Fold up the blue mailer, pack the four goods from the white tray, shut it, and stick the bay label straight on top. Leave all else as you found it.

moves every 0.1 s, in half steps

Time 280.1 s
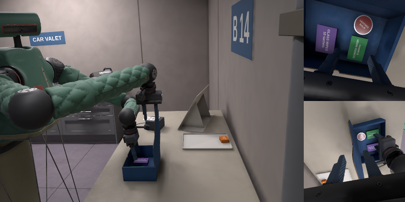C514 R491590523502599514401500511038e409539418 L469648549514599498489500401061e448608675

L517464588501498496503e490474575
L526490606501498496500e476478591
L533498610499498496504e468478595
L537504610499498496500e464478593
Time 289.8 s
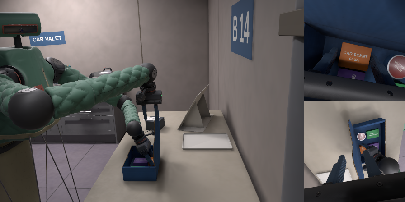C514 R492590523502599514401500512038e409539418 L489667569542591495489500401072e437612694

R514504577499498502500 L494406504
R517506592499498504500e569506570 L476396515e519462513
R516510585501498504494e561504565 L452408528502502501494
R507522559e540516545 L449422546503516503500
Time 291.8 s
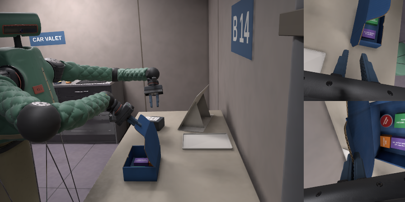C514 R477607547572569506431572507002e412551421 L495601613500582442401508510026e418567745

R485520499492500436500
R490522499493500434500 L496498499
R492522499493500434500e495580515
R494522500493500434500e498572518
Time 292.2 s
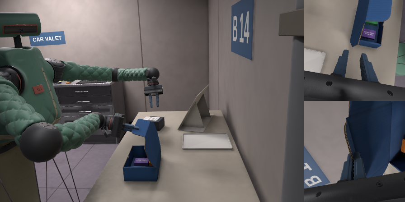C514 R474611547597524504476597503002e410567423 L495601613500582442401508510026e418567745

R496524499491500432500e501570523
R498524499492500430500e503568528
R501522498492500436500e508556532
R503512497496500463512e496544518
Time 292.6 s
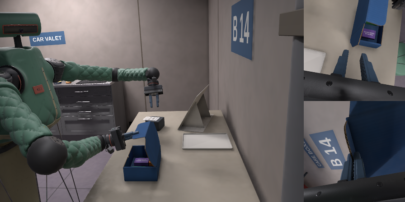C514 R474616547597478504522597498002e410581428 L495602613500582442401508510026e418567745

R512492496500502513500e467534485
R519474494505502554522e449526464
R520468492506500570500e451520469
R521468494506500570500e467520480
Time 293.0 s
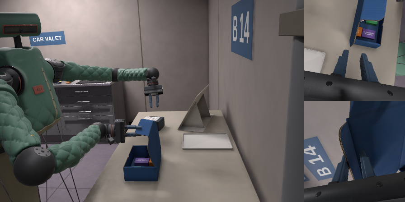C514 R478612546600507503493600500024e401587423 L495602613501582442401508510026e418567745

R521470494507500566500e482518496
R510462495508500564500e496516505
R498448493507500561500e507510511
R489444490509498562500e511512516
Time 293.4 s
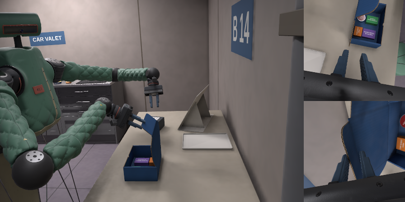C514 R481604545586551505449586505024e399590423 L495602613500582442401508510026e418567745

R491462457522496560500e479496482
R498488417535496558503e436478438
R502500393543496555500
R504500389547496554500 L497496495
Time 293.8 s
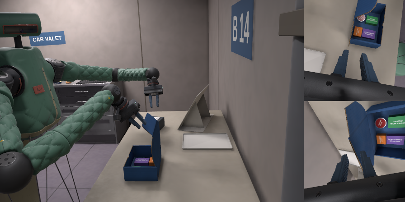C514 R481600531557579522418554518027e388586413 L495601613500582442401508510026e418567744

R503500396547498554500 L501510484
R505500403545496553500 L508524471499500502503
R514510427537490546500 L510532459501500504500
R520528458525484532503 L510530459501500504504
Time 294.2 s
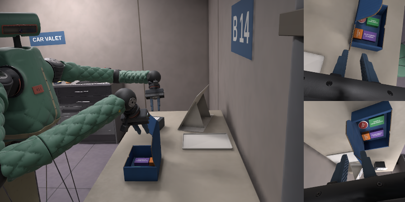C514 R484602511522583552403511524030e375581404 L497607606499582443401506510030e421570741

R529548495513478519500 L510528459
R535558520504474508500 L508526463499500502500
R523542525499480502500 L502516475
R507514511
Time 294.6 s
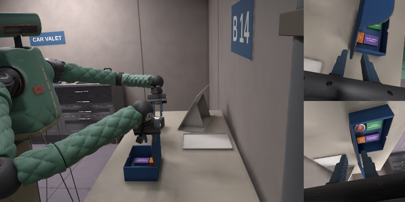C514 R490612513509582557401504510030e382587410 L499612599497582442401504510030e426574735

L496494501
R494496500
hold
hold
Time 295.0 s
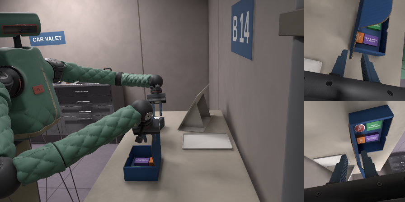C514 R489612513509582557401504510030e382587410 L498611599498582442401504510030e426574735

hold
R502498501 L501500498
hold
hold
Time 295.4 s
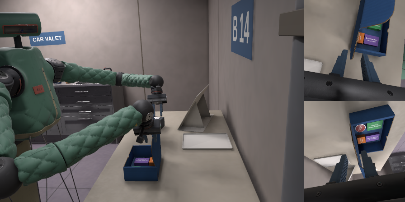C514 R490612513509582557401504510030e382587410 L499612599498582442401504510030e427575734

hold
R502518513499500496500 L498518487501500496500
R508540528500500494490 L501538471500500494490
R507548534 L501548465
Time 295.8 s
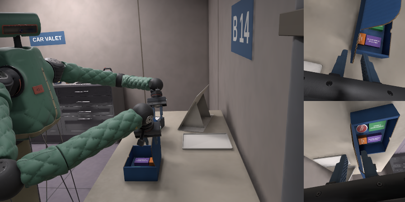C514 R491617517511582557401507510030e383590411 L499617595500582442401507510021e428577733

R505540529501500498480 L501538471501500498480
R502522518 L498522482
R498504506498502499490 L497504495500500500490
hold
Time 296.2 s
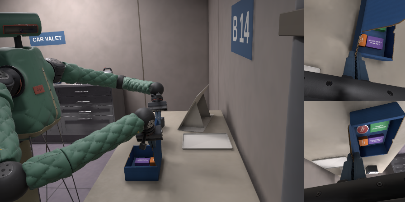C514 R492622520512582556401507511002e384593414 L499622592499582443401507511002e429580730

R496496501500502500500 L496494501498498499500
R494498500501514498500 L494496500498486499500e499498502
R489498501503530499500 L489498501496472499500
R484500503503546499500 L484498499496456499500
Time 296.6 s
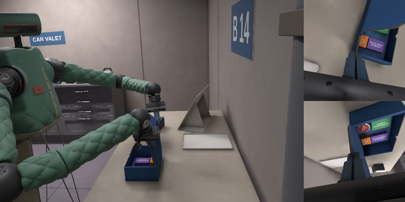C514 R491622520518581555403507521002e381593412 L498622592506582442400508500002e428579732

R481498506503556497500 L479498499494444500500
R480498508505562497500e475510492 L478498497494436500500
R482500511504564499500 L479498495494434500500
R484502511504566499500 L482500490494434500500
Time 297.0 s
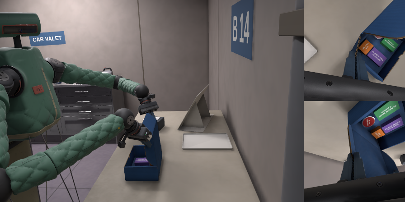C514 R487622522545579543425507565002e374595409 L494622592535579449413507451002e423581735

R485502512504566499500 L485502489494434500500
R489502515504564499500 L485502487494436500500
R490502516505566497500 L485500487494434500500
R492500518507566498500 L488500485494436500500
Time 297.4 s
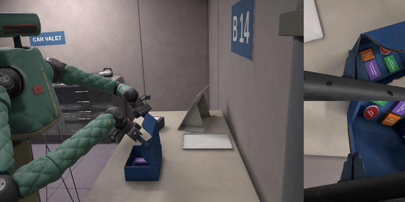C514 R484622525561576520464505593002e375605415 L491622589555577468445504417002e424592728

R492500518507564498500 L489500484494436500500
R494500517505560497500 L491500484494438500500e530556424
R497500516505554497500 L492500485494446498500e529546427
R498500512504542499500 L495498490496460499500
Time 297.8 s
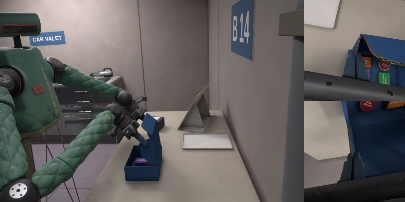C514 R484622528566575498502501600002e381617428 L490623586565575488481501402002e430603714

R495500509503528497500 L494500494496472499500
R484506505500512487500 L484506499498486487500
R472516503496502473500 L472514503498498474500
R459522503496498463500 L460520506498504463500
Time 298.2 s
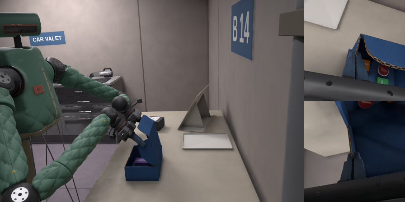C514 R480624529575565491513499599002e379622431 L486625586575566494492499400002e428609711

R454528504496500456500e427528480 L456528506496502456500e454532525
R455534502495500452500e421530484 L456534506495500452500e451536519
R460540501493500451500e418534492 L458538505496500450500e451540515
R463542502495502452500e422536501 L463540504495498452500e451542509
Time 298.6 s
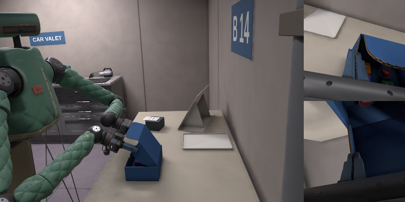C514 R471632530593535489512499599002e362628427 L477632586593535491491499400002e418616716

R467544504496502454500e430534506 L466540506494498454500e454540504
R470544502496500456500e437534511 L471542505494498454500e460538501
R474544502495500458500e447532514 L475540504496500456500
R481536500497502465500e465526516 L482534502497500465500
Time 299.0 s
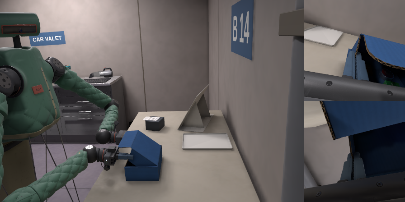C514 R466640531599504489511498599002e348635428 L472640587599504490490499400002e409623717

R487530500498502474510 L487526502496500473500
R492516499498500487507 L493516502
R496504501499500496512
hold
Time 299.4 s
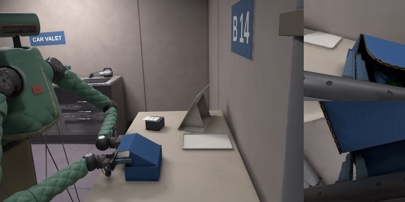C514 R465643530599494489511498599007e345637430 L470643587599495490490498400002e406626716

R491498501
R463498504
R437498500499500504508e470492483
R453490459499498523500e474454447 L498498499500500500500
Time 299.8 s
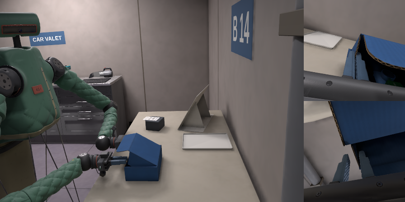C514 R456643530599497489511498599022e341637428 L470643587599495490490498400002e406626716

R487478413500498542505e488414416
R510474413503500554500e514408420 L498498499
R517476436506500559500e535418440
R522478465506498559503e555434463
